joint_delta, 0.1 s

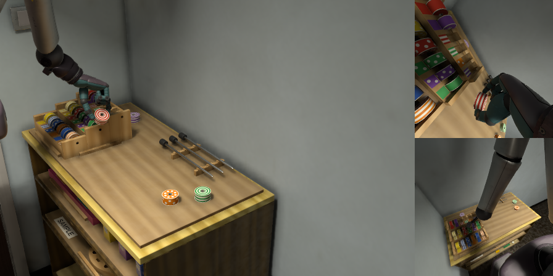R joints -5 41 20 127 59 -41 -63, 459 76 150, 2 -36 -93, 99 13 -3, 27, tips 15 17 124, 15 74 125, 6 44 66, -10 41 59, -22 41 53. Torso joints 721. Base. Camera -114 -1224 784, 54 70 -46, 79 -61 0

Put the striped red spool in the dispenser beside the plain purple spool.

R531492543437529599510485t500506499i501495499m500500500r500500501l500500500 B500500500
